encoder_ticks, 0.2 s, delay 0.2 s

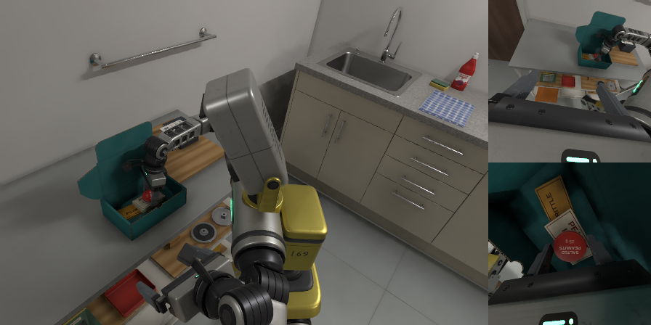R joints 68 69 -69 126 -100 87 26, 375 -254 810, 12 7 -99, 49 -87 0, 66. L joints 28 74 49 139 -51 91 20, 235 229 1117, 58 -62 -53, -74 -68 -1, 110. Torso joints 285. Base. Camera 184 581 1676, -11 -77 -63, -99 4 13
2817,2830,1259,3477,907,3038,2343,66,2365,2895,2606,3629,1472,3088,2281,110,285,0,0,2048

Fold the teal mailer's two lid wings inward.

2827,2830,1268,3480,920,3051,2344,72,2365,2895,2606,3629,1472,3089,2281,110,285,0,0,2048
